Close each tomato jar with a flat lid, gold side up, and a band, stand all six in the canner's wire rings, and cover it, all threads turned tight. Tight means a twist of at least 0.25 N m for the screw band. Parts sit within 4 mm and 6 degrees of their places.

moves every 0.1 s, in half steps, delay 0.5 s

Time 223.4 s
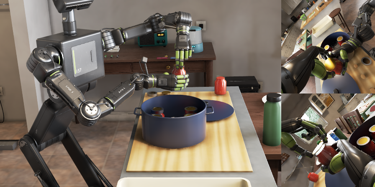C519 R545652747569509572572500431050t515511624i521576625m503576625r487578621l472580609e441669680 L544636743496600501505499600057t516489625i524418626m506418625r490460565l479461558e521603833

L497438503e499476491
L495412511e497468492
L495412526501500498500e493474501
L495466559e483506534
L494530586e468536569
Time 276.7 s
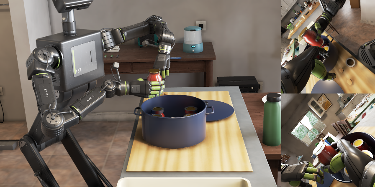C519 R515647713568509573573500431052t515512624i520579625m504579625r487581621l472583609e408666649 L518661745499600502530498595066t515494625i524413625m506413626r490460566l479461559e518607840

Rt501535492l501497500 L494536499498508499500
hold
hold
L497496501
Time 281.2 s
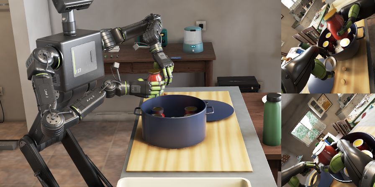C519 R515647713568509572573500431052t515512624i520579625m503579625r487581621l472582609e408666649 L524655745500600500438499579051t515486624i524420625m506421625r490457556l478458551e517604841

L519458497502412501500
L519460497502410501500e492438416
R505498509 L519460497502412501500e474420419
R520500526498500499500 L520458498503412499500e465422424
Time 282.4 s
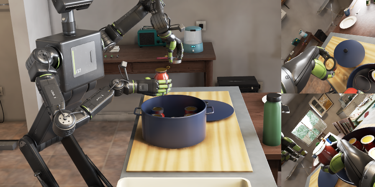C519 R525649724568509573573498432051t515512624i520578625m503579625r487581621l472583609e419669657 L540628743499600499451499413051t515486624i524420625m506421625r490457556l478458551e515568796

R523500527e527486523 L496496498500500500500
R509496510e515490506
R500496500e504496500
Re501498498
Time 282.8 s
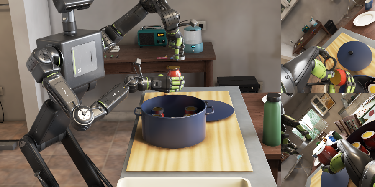C519 R541651740569511572573496431051t515512624i520578625m503579625r487581621l472583609e434671673 L543626743499600499473499404051t515486624i524420625m506421625r490457556l478458551e514568790

hold
hold
hold
hold
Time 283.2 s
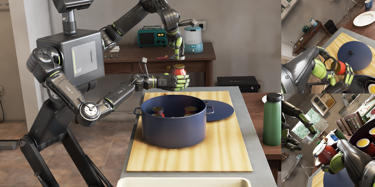C519 R545652746569511572572496431051t515512624i520578625m503579625r487581621l472583609e440669679 L543626743499600499473499404051t515486624i524420625m506421625r490457556l478458551e514568790

L501510494505500509500
L504522491510500517500
L507528490510500522500e506520459
L506526492510500522500e500512459
L500520496507500514500e501512468
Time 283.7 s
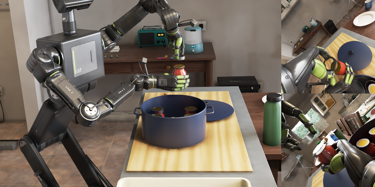C519 R545652746569511572572496431051t515512624i520578625m503579625r487581621l472583609e440669679 L543626743499600499473499404051t515486624i524420625m506421625r490457556l478458551e514568790

L496516498504500506500e503510484
L493510501501500503500
L488502502501500498500
L488500503497500488500
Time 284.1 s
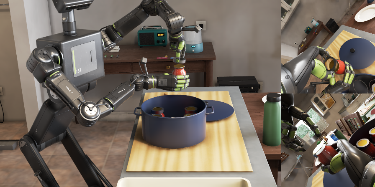C519 R545652745569511572572496431051t515512624i520578625m503579625r487581621l472583609e440669679 L544630742488599504473501404051t515486624i524420625m506421625r490457556l478458551e516571784

L488502503493500475500
L490506502492500473500
L493510501492502477500
L496506500495502487500
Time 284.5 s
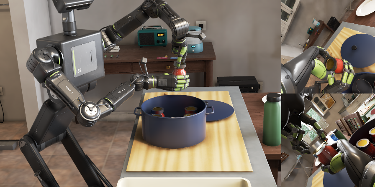C519 R545652746569511572572496431051t515512624i520578625m503579625r487581621l472583609e440669679 L545634741481598508473503404051t515486624i524420625m506421625r490457556l478458551e516572780

L496500498500506496500
L498500499502542501500
L498500499501582503500e498488547
L497498503500600504500
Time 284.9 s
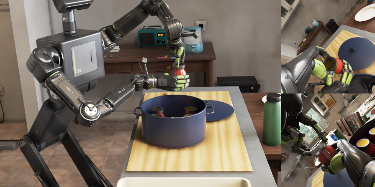C519 R545652746569511572572496431051t515512624i520578625m503579625r487581621l472583609e440669679 L543635742495600505474503404051t515486624i524420625m506421625r490457556l478458551e515570784

L495498502502604505500
L496500498503604503500e518528590
L497500497501604503500
L497502497500604504500e522564607
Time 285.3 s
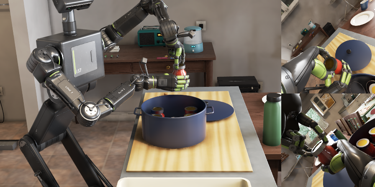C519 R546652745569511572572496431051t515512624i520578625m503579625r487581621l472583609e440669679 L544637741501600503461503408051t515487624i524420625m506421625r490457556l478458551e514568787

L494500498500606504500
Rt501536491m501490498r500494500l500497500 L496500500502604505500
L496500500503604503500
L496500500501600503500t503475495i498514498
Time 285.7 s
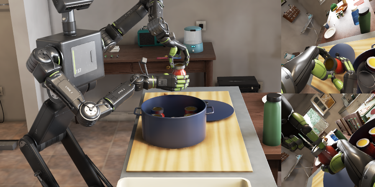C519 R545652746569511572572496431051t515512624i520578625m503579625r487581621l472583609e440669679 L543636742500600503412502452051t515487624i524420625m506421625r490457556l478458551e515569804

L496500500500594504500e493540543
Ri501482497m501490498l501496501 L496500498502590505500
L496500498501590503500e510540507
L496500498501594503500e524556490
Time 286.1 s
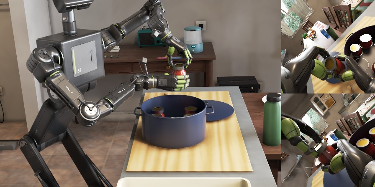C519 R545652746569511572572496431051t515512624i520578625m503579625r487581621l472582609e440669679 L544637742501600504407499536051t515487624i524420625m506421625r490457556l478458551e518582825

Rt501535492i500483497l501498500 L497500501503598503500t500475495m501510498e530552471
L497500501503600503500
L496500500502602505500
L494498499500590504500
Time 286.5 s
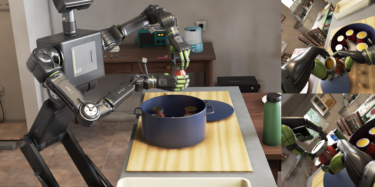C519 R545652746569511572572496431051t515512624i520578625m504579625r486581622l471582609e440669679 L544637742501600504453497588051t516486624i523420625m506421625r490457556l478458551e517592835

L494498499499550502500
L496498500500516500500
hold
hold
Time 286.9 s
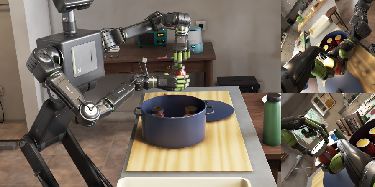C519 R546652746569511571572496431051t515512624i521578625m504579625r487581622l472583609e440669679 L544637742502600504521496598051t516486624i523420625m506421625r490457556l478458551e522601830

L496500498501500498500t501485498i499508499m500507499
Lt500497500i500501500m500501500
L496498498t500502500i500498500m500498500
Rt503535492r501494499l501496501 Lt500503500i500496500m500496500
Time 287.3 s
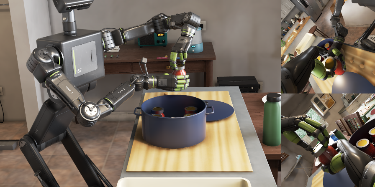C519 R545652745569511571572496431051t514512624i521578625m504579625r487581622l472583609e440669679 L543637741501600503559497581051t515486624i523420625m506421625r490457556l478458551e526602822

Lt500507500i500493500m500493500r500501501l500501501
Lr500500503l500500503
Ri499483497l501499500 Lt500503500i500498500m500497500r500501504l500501504
Lr500503505l501503504
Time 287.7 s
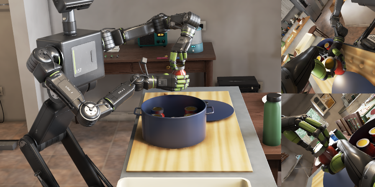C519 R545652746569511571572496431051t514512624i521578625m504579625r487581622l472583609e440669679 L543637741502600503559496581052t515487624i523420625m506421625r490457556l478458551e526602821

L498498499500484500500t501499500r500503504l501502505
L497498501499444497500r500502504e485496541
L495496502500410496500r500500502
L495494502498400495500r500500502l500500501
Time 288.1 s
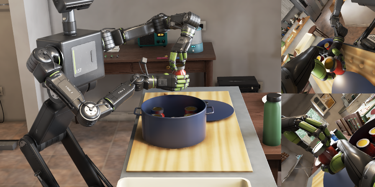C519 R545652746569511572572496431051t516512624i521578625m504579625r487581622l472582610e440669679 L543637741502600503559496581065t514493624i523413625m506414625r490458557l478459552e526602821

L496496500497400497500l500500501e475486544
L497498497497402497500r500500502
L497498497497404497500r500499501
L496496498497404497500
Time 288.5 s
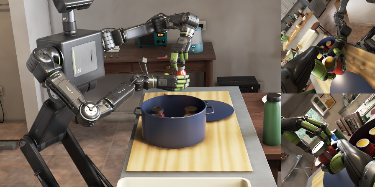C519 R546652745569511572572496431051t516512624i520578625m504579625r487581622l472582610e440669679 L544638741502600504543496590066t515493624i523413625m506413625r490461563l479461558e524602825

L498496499497404497500
L498496499500402496500e512460451
L498498499500398496500
L496496498498396495500e514452417
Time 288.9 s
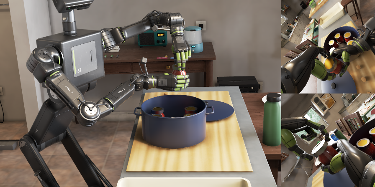C519 R545652746569511572572496431051t516512624i520578625m504579625r487581622l472582610e440669679 L544637742501600504472497596065t515493624i523413625m506413625r490461565l478461559e519599835

L496498498499394497500
L498496499499394497500e507460401
L497498501499394497500e496452403
L496498500500394496500e482444403
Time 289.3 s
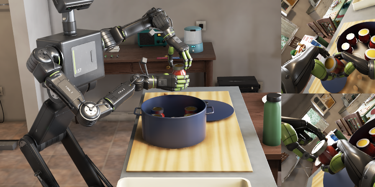C519 R545652745569511572572496431051t516512624i520578625m504579625r487581622l472582610e440669679 L544637742501600503421499561065t515493624i523413625m506413625r490460566l478461560e520593830

L496496500500394496500e475448407
Rt500535492m500491499l500498500 L496496500499396497500e479470417
L497496501499398497500e481482427
L497498501499430497500
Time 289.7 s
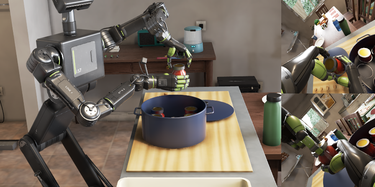C519 R545652745569511572572496431051t516512624i520578625m504579625r487581622l472582610e440669679 L544637742501600503401501489065t515493624i523413625m506413625r490460566l478461560e523584811

hold
Rt501534492l501497500 L496498500500496500500
Lt500496500i500504500m500504500
Rm501492498 Lt500488500i500512500m500512500
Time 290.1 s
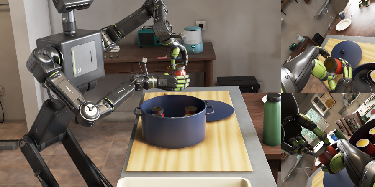C519 R545652745569511572572496431051t516512624i520578625m504579625r487581622l472582610e440669679 L543637742501600503445503416065t515493624i523413625m506413625r490460566l478461560e519574792

Rt501533493i501484497 Lt500488500i501512500m500512500
Lt500499500i501500500m500501500
Lt501487499i499502500m500502499r500500499l501500499
Lt502473495i498509499m500509497r500500497l501500497
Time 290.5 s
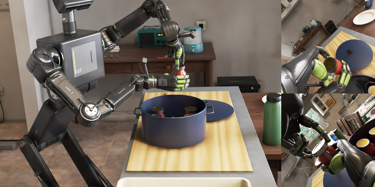C519 R546652746569511572572496431051t515512624i520578625m504579625r487581622l472582609e440669679 L544637742501600502474503404065t515493624i523413625m506413625r490460566l478461560e517573786

L497498501500502500500t503464491i498516497m500515495
L497498501502534501500m500516495r500500497l501500497e498492514
L497498501501572503500t503464490i499520496m500519494r500500497l500500498
L497498503501594503500m500519495l500500498
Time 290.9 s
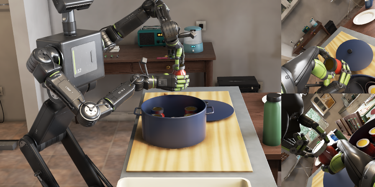C519 R545652745569511572572496431051t515512624i521578625m504578625r487581622l472582609e440669679 L543637742501600503473503404054t515489625i524421626m506421626r490460566l478461560e517573786

L497498503501600503500r500500497l500500498e500496572
Rl500496501 L497498501501602503500t502463490l500499498
L496498498503602503500r500499497l500499498
L496498498503602503500e501526594
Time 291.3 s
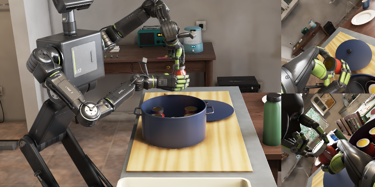C519 R546652746569511572572496431051t515512624i521578625m504578625r487581622l473582609e440669679 L544637741500600503464503407051t516486624i523420625m506420625r490460563l479461556e517572787

Rt502534492l500498500 L496498498501602503500l500499498
L496498498501602503500i497518497r499499499
L496498500501600503500e497556590
L496498500501598503500
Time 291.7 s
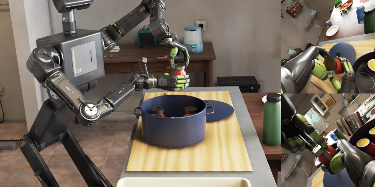C519 R545652746569511572572496431051t515512624i521578625m504578625r487581622l472582609e440669679 L543637742500600503412501453050t516487624i525421625m506421625r490460559l479460554e517571802

Rl500496501 L496498498501596503500r500499499l500499499
L496500498500594504500
L496500498498592504500
Ri499484497l500498500 L496498498498594504500e516554504
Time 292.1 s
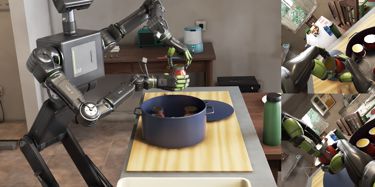C519 R545652746569511571572496431051t515512624i521578625m504578625r487581622l472582609e440669679 L544638742500600504403499525050t516486624i524421625m506421625r490459557l478459552e517579822

L496498498501594503500e525556487
L497498501500592504500
L496498500500584504500
L496498500499576502500
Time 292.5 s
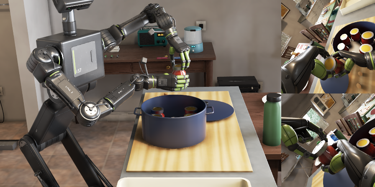C519 R545652746569511571572496431051t515512624i521578625m504578625r487581622l472582610e440669679 L543638742501600505442497582051t516486624i524421625m506421625r490458556l478458551e517590834

L496498500500572500500t499464490i498520496m500518495r500499500
R496496498500498500500t503532493r501495500l501497500 L496498500502560501500e518500453
Rt503529494r501495500l501496500 L497498503502534501500t494465490i499521496m501518495
Rt503525495i501487498m500497499r500495500l501495501
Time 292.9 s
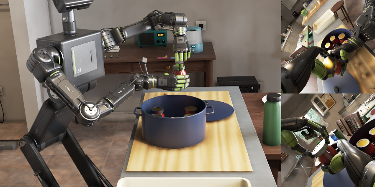C519 R545652746569511571572496431051t515512624i520578625m504578625r487581622l472582610e440669679 L544638742501600504507496600050t516486624i524421625m506421625r490458556l478458551e521599832

Rt503522496i501489499l500495501
Rt502521497r500496499 Lt492465490
Rt501520497i500490500m499498500l500497500 L498500504503512499500
Rt501521496i500490499 L499500502503534499500t491465490m502518495
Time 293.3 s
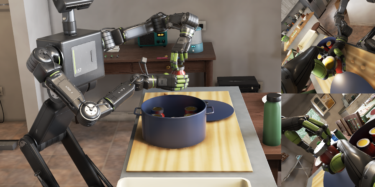C519 R545652746569511571572495431043t514517623i520575624m504575624r487578621l472582609e440669680 L543638741501600503554497584050t521485624i522419625m504421625r490457556l478458551e525601823

Rt502523496m500498500r500497500l501497500 L497500501503542499500
L498500504503528497500t489465489
Rt501521497l501496500 L498498506
L497498507503506497500
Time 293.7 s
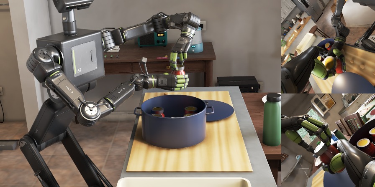C519 R545652746570511571572495430042t516517623i520575624m504574624r488576622l472581610e440669680 L543638741501600502558498582050t521485624i522419625m504421625r490457556l478458551e525601822

Lt488465489i500522496
Rt501512499i500494500l500498500
Rt500502500i500499500r500499500l500499500 Lt487465489
Rt500499500i500502500m500502500r500502500l500501500
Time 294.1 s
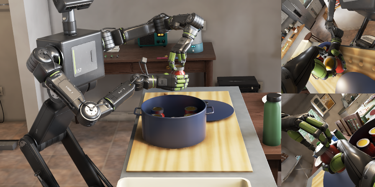C519 R546652746570511570571495430041t516517623i520575624m504573624r488575621l473581609e440669681 L543638741500600501572499569050t521485624i522419625m504421625r490457556l478458551e527601817

Rt499498500i500503500m500504500r500504500l500503500
Rt499494500i500507500m500510500r500511500l500506500 Lt500467491i498520497m501521495
Rt499481500i500517501m500518501r501515500l500514497 Lt506467492m500522494
Rt499480500i501522500m500522500r501521499 Lt510468493i497517497m499521494
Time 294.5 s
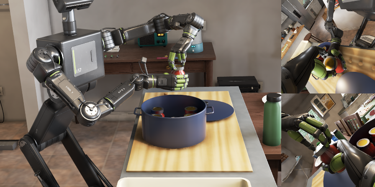C519 R546652746570511570571495430042t516516623i520575624m504573624r487575622l473581609e440669681 L543638741500600501573499569050t520485624i523419625m504421625r490457556l478458550e527601817

Rt500489500i501515500m500516500r500512499 Lt513468494i497515497m498520495
Rt500499500i501503500m500505500 Lt513469493m498519495
Rm500498500r500499500 Lt512468493i496514497m499518495
R491498492i500497500
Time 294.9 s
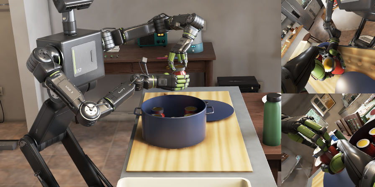C519 R546652745569511571572496431053t516511624i520581624m504580625r487581622l472585609e440669679 L543638742501600502574498567049t502484623i525422625m508419626r490457556l478458550e527601817

R474496474t500501500 Lt507465491i497517497
R453494452501504498500e466508457 Lt506463490m499518495
R437492430501512498500e449514450 Li497518496e499492497
R429492417500522500500e437522458 L493494491500490500500t506463490
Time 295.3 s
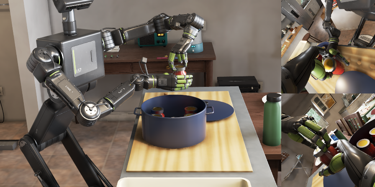C519 R545652746569511572573496431090t515494624i521600625m504600625r488599621l472596606e440669679 L543638742501600503574497567050t508486624i526422625m507420626r490457556l478458550e527601817

R425492411500532500500e435528474 L487492470500468500500i497519496
R425496411500540500500e436532486 L480492455500446500500
R427498410500546500500e441532496 L480490446498432499500
R428498409500548500500e446528503 L480490446498424499500
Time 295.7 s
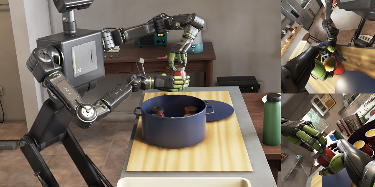C519 R541651740570511571572496430086t515496624i521597625m504597625r488598621l472596606e436670674 L544638742501600503574497567051t512486624i525421625m507421625r490457556l478458550e527601817

R429498407501550498500e451526507 L479490448499420497500
R431500407501550498500e457522510 L481494448499420497500
R431500407500550500500e463518510 L482502451499422497500
R431500407500550500500e466514507 L485516459500422500500
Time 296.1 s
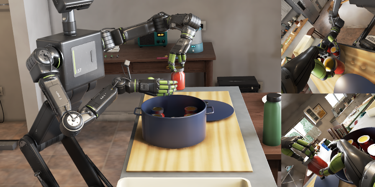C519 R528651723581511557558496419086t515496624i521597625m504597625r488598621l472596606e422675667 L542638737501600503563497578051t514486624i524421625m506421625r490457556l478458550e526599818

R433500408500550500500e471510503 L489532474500420500500
R436500410500546500500e472506499 L494546489501420498500
R437500412498542499500e470502494 L495554496503420499500
R444500422498534499500e470500489 L496560498503428499500e507494449
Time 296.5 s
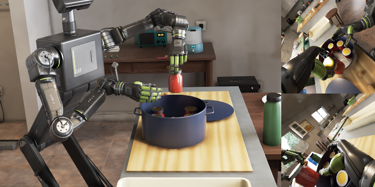C519 R512651700597511522522496403086t515496624i521597625m504597625r488598621l472596606e411681667 L538637725499600504505497600051t514486624i524421625m506421625r490457556l478458550e524593819

R457498438500526500500e475500494 L498568499501448498500t505463490e513514453
R472498460500516500500e481506503 L498572499500468500500e514522462
R486498483 L499560502
L499540502500496500500
